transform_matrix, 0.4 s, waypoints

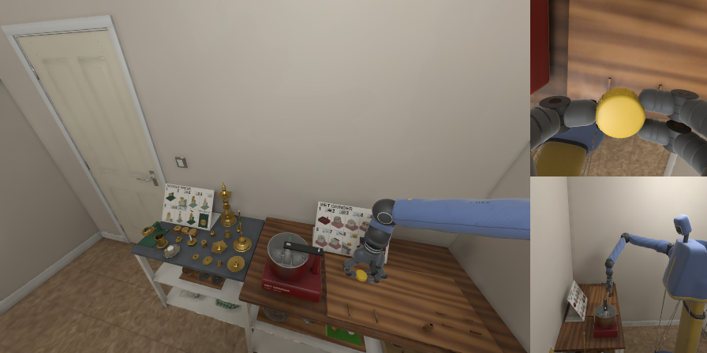R 708 -207 1001, -1 -1 -100, 18 -98 0, 34, tips 0 -29 158, 15 27 160, -15 28 160. Base. Camera 144 24 1761, 82 30 -50, 34 -94 -1
matrix: 0.983 0.184 -0.012 0.708 0.184 -0.983 -0.006 -0.207 -0.013 0.004 -1.000 1.001; gripper: 0.034; thumb: 0.000 -0.029 0.158; index: 0.015 0.027 0.160; middle: -0.015 0.028 0.160
base: 0.000 0.000 0.000

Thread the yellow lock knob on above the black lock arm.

matrix: 0.882 0.471 -0.012 0.715 0.471 -0.882 0.000 -0.150 -0.011 -0.005 -1.000 1.039; gripper: 0.019; thumb: 0.000 -0.021 0.155; index: 0.015 0.020 0.158; middle: -0.015 0.020 0.157
